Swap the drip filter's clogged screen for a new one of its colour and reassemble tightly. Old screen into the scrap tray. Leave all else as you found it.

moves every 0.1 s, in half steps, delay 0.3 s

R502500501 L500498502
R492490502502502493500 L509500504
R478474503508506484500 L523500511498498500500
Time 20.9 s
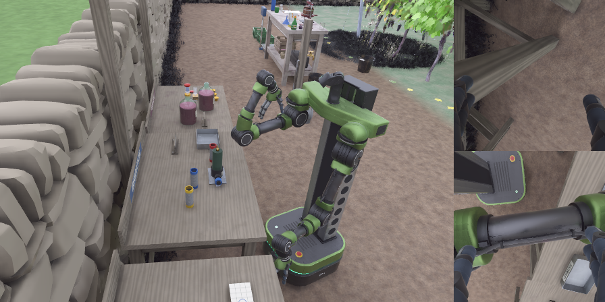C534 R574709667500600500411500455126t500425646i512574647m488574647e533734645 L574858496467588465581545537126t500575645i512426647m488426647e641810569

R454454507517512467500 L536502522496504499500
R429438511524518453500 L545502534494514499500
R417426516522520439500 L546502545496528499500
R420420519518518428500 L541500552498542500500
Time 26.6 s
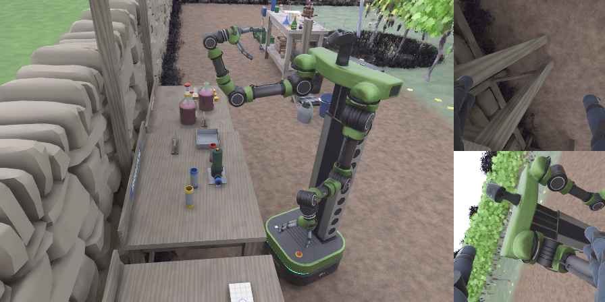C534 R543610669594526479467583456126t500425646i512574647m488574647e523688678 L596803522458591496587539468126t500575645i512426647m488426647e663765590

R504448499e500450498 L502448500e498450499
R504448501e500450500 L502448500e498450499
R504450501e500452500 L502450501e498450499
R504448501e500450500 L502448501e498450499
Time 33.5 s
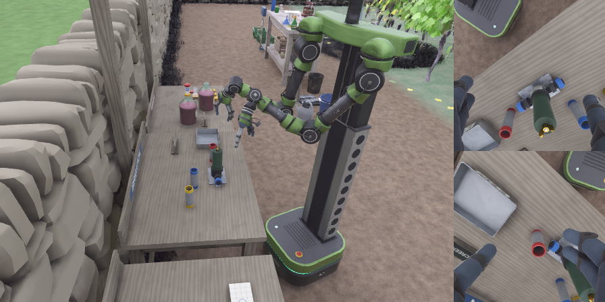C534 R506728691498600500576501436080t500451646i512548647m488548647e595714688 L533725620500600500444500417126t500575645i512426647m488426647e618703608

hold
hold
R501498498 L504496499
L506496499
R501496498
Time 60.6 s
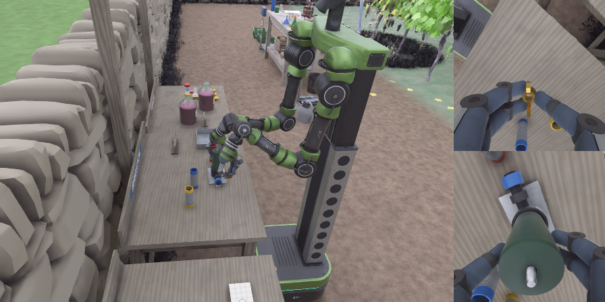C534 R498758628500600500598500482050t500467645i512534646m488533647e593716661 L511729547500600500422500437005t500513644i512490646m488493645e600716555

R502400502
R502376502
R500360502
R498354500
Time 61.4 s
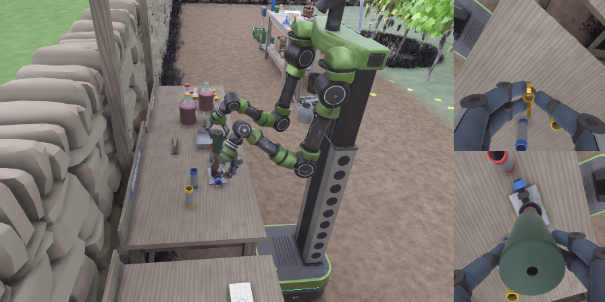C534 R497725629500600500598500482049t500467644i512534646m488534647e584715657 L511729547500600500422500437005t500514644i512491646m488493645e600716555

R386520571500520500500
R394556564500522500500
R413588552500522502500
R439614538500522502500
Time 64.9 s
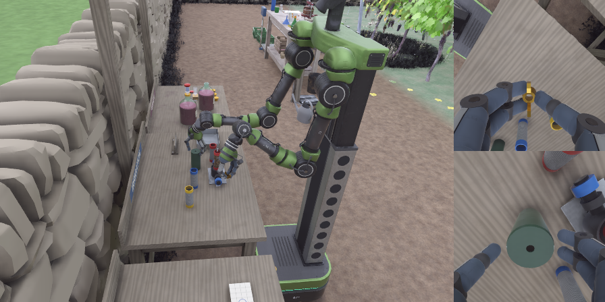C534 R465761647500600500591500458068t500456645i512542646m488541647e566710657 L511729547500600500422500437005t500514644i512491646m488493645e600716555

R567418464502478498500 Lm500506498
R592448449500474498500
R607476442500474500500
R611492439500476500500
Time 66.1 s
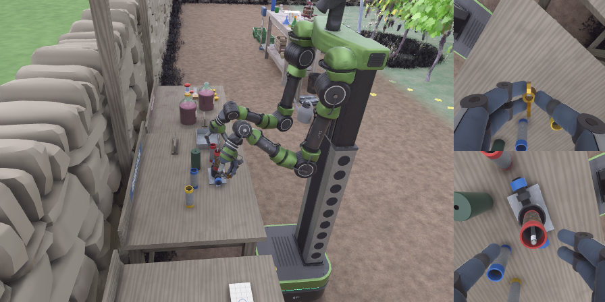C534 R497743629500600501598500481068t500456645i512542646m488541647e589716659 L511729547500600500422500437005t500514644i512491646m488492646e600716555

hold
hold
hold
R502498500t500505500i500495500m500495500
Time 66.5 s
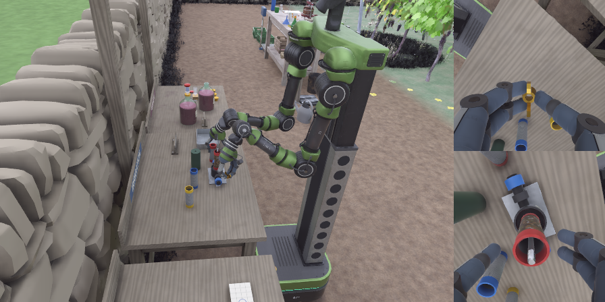C534 R498752629500600500598500481068t500456645i512542646m488541647e592716660 L511729547500600500422500437005t500514644i512491646m488492646e600716555

hold
Rt500505500i500495500m500495500
Rt500505500i500495500m500495500
Rt500505500i500495500m500495500
Rt500505500i500495500m500495500
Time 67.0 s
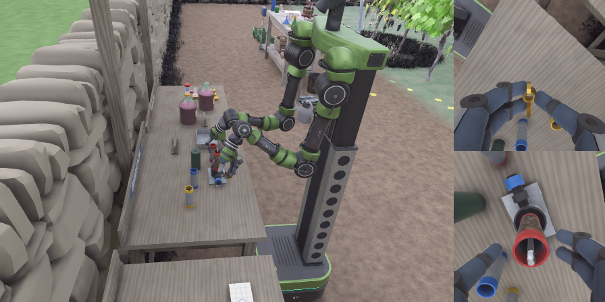C534 R498752629500600500598500481062t500460646i512539646m488538647e592716660 L511729547500600500422500437005t500514644i512491646m488492646e600716555

Rt500505500i500495500m500495500
Rt500505500i500495500m500495500
Rt500505500i500495500m500495500
Rt500505500i500495500m500495500
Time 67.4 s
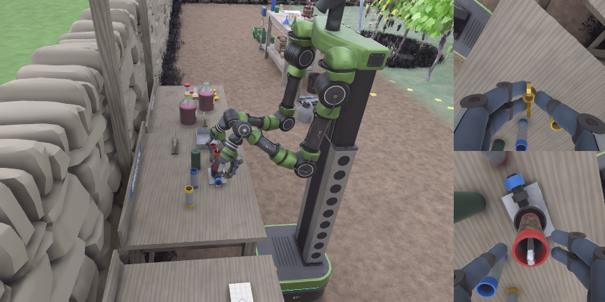C534 R498752629500600500598500481051t500465646i512533646m488533647e592716660 L511729547500600500422500437005t500514644i512491646m488492646e600716555

Rt500505500i500495500m500495500
Rt500505500i500495500m500495500
Rt500501500i500495500m500499500
Rt500503499i500498499m500497499
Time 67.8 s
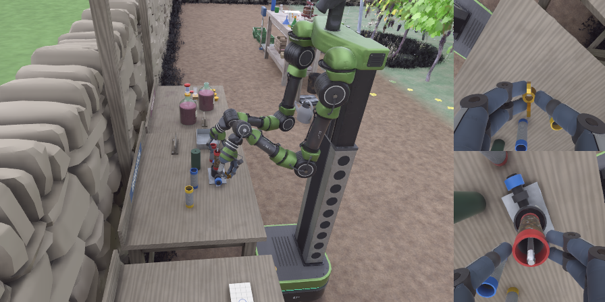C534 R498752629500600500598500481039t500471646i512528646m488527647e592716660 L511729547500600500422500437005t500514644i512491646m488492646e600716555

Rt500509497i500495498m500494498
Rt500514495i500492497m500490497
R502490500t500514496i500491498
R502476500m500490497
R502454500t500512497i500490498
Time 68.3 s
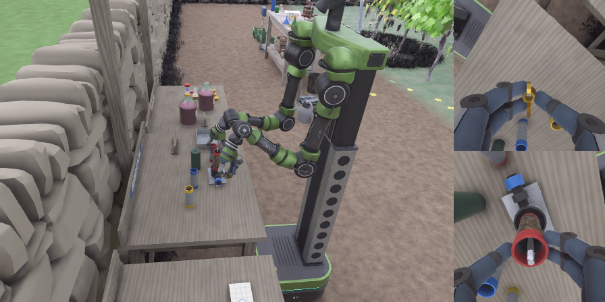C534 R498752629500600500598500481034t500473645i512525646m488525647e592716660 L511729547500600500422500437005t500514644i512491646m488492646e600716555

R502430500m500489497
R502404502i500490497
R502380502 Lm500507497
R502364502
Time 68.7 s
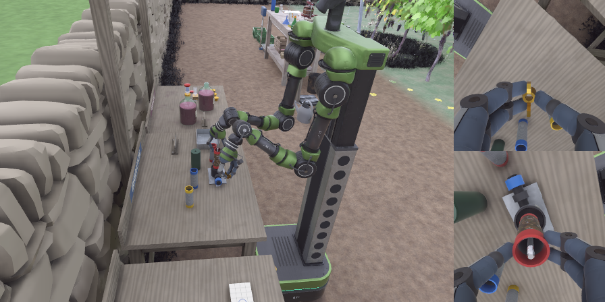C534 R498747629500600500598500481033t500475645i512525646m488525646e590716660 L511729547500600500422500437005t500514644i512491646m488492646e600716555

R502358502
R496372524
R490402561500502500500
R481440600500506500500
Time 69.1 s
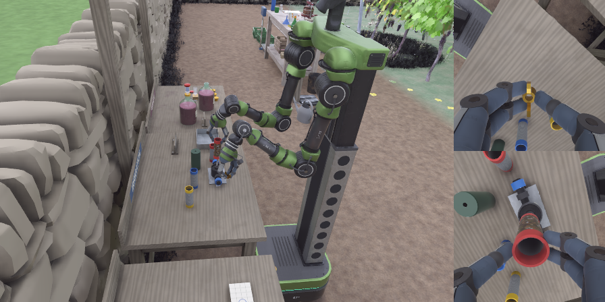C534 R498729629500600500598500481033t500475645i512525646m488525646e584715657 L511729547500600500422500437005t500514644i512491646m488492646e600716555

R478470627500514500500
R475490639500522500500
R473496643500530500500
R473498643502536500500
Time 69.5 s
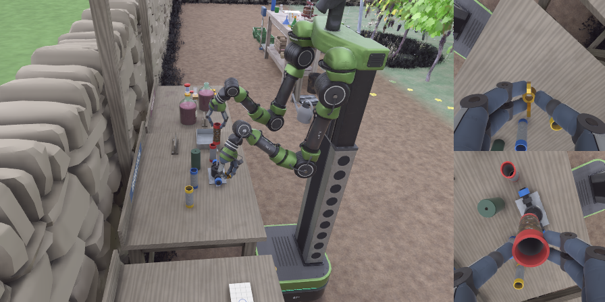C534 R496711637500600500598500480033t500475645i512525646m488525646e574712655 L511729547500600500422500437005t500514644i512491646m488492646e600716555

R473498639502540500500
R475500637502542500500
R476500633502544500500
R476500633502544500500
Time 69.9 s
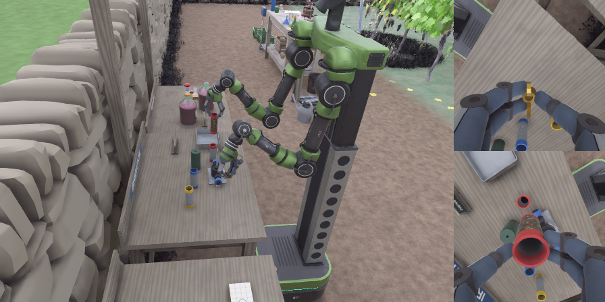C534 R490710665500600500592500462033t500475645i512525646m488525646e570711663 L511729547500600500422500437005t500514644i512491646m488492646e600716555

R476502633502544502500
R474512633502544502500
R474526633502542502500
R476548627502538500500
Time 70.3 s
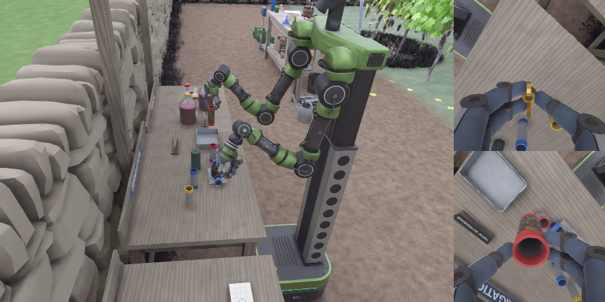C534 R486710686501600500581499441033t500475645i512525646m488525646e565710668 L511729547500600500422500437005t500514644i512491646m488492646e600716555

R479570615500534500500
R485596594500526500500
R489616571502518502500
R494626547502512502500
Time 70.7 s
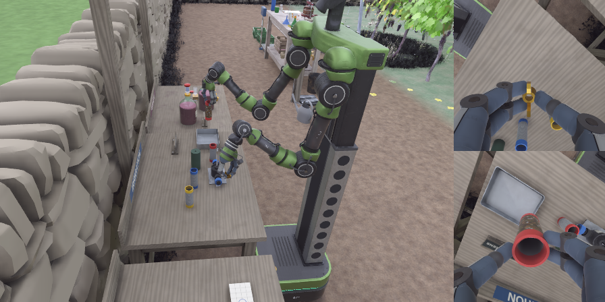C534 R481714709500600500564500423033t500475645i512525646m488525646e561707676 L511729547500600500422500437005t500514644i512491646m488492646e600716555

R496626524
R501612508
R502588500
R502558496
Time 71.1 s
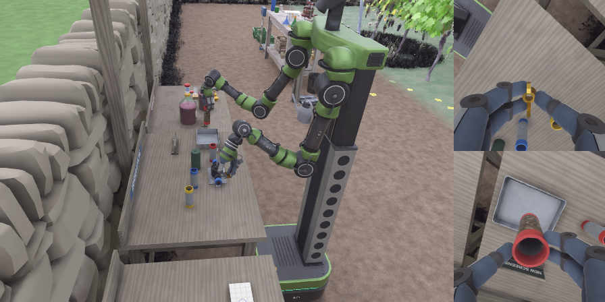C534 R478733724501600499553499415033t500475645i512525646m488525646e563707679 L511729548500600500422500437005t500514644i512491646m488492646e600716555

R502528496
hold
hold
hold
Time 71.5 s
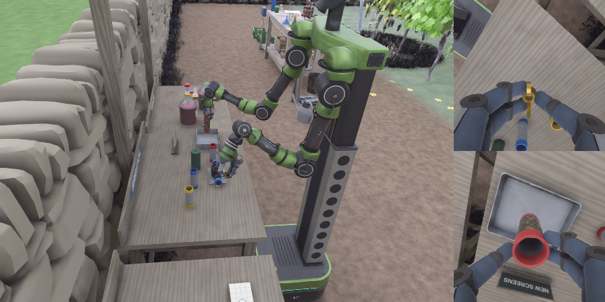C534 R478750726501600500552499414033t500475645i512525646m488525646e566709678 L511729548500600500422500437005t500514644i512491646m488492646e600716555

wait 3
R502498498
hold
hold
R502520498
R502544498
R504564498
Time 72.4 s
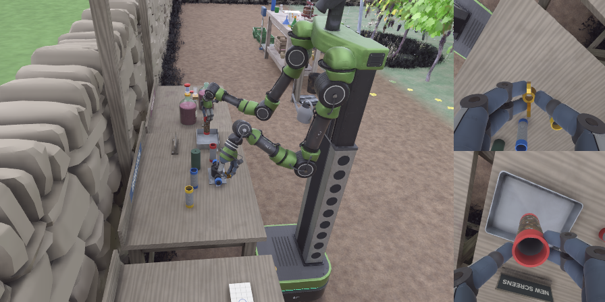C534 R478751725500600500552500414033t500475645i512525646m488525646e566709678 L511729548500600500422500437005t500514644i512491646m488492646e600716555

R504566500
R504556500
R502538500
R502520498
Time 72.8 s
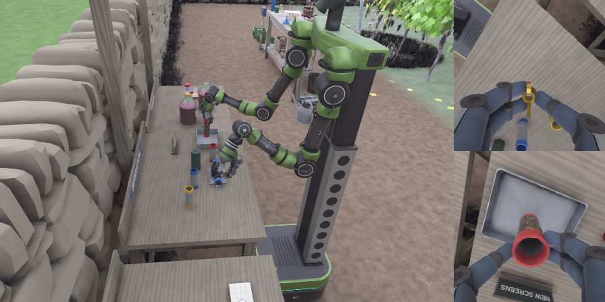C534 R478758725500600500552500414033t500475645i512525646m488525646e567709677 L511729548500600500422500437005t500514644i512491646m488492646e600716555

hold
hold
hold
Rt500506499i500495499m500495499 Lm500508497
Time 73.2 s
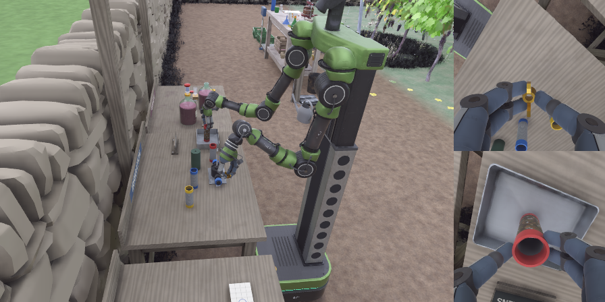C534 R478766725500600500552500414033t500475645i512525646m488525646e567710677 L511729548500600500422500437005t500514644i512491646m488492646e600716555

Rt500501500i500499500m500499500
Rt500499500i500502500m500502500
Rt500498500i500503500m500503500
Rt500497500i500504500m500504500
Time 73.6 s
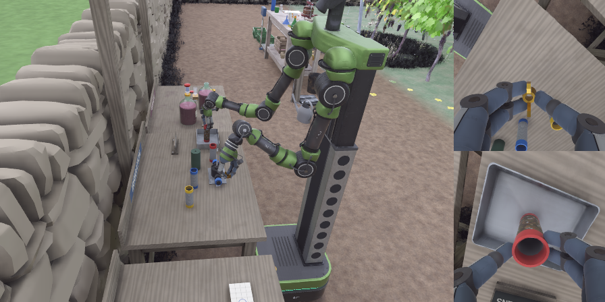C534 R478766725500600500552500414034t500474645i512525646m488525646e567710677 L511729548500600500422500437005t500514644i512491646m488493646e600716555

Rt500492500i500508500m500508500
Rt500488500i500511500m500511500
R502498500
hold
hold
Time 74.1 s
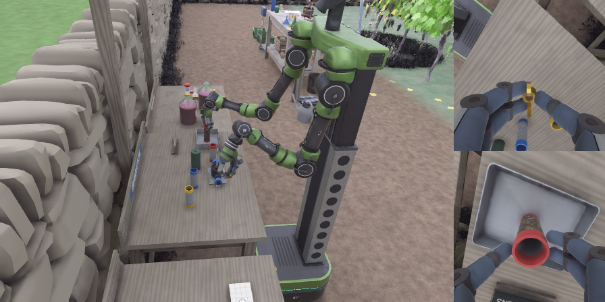C534 R478766725500600500552500414043t500470645i512530647m488530647e567710677 L511729548500600500422500437005t500514644i512491646m488493646e600716555

hold
Ri500501500
R504486498
R504466496
R504442484500498500500
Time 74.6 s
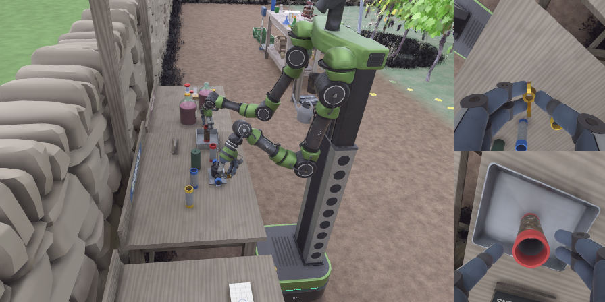C534 R478766725500600500552500414061t500460645i512538646m488539647e567710677 L511729548500600500422500437005t500514644i512491646m488493646e600716555

R509420463500494500500
R516420432500486500500
R523436399500478500500
R527462377500468500500
